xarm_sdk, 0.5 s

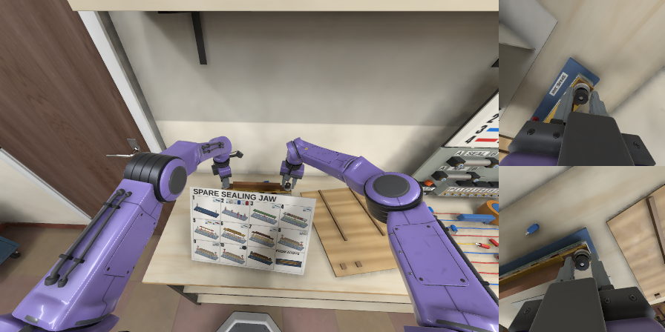R 649 -155 103, 0 0 -100, -23 -97 0, 33. L 648 145 103, 0 0 -100, 90 43 0, 33. Base. Camera 133 4 707, 72 3 -69, 5 -100 0
right.set_servo_cartesian([648.8, -155.2, 103.3, 180.0, -0.1, -13.5])
right.set_gripper_position(300)
left.set_servo_cartesian([647.6, 145.0, 103.2, -180.0, -0.2, 115.6])
left.set_gripper_position(296)
base.move(0.0, 0.0, 0.0)

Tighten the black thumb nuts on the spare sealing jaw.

right.set_servo_cartesian([648.9, -155.3, 102.9, 180.0, -0.1, -12.2])
right.set_gripper_position(128)
left.set_servo_cartesian([647.7, 144.9, 103.4, -180.0, -0.3, 116.4])
left.set_gripper_position(124)
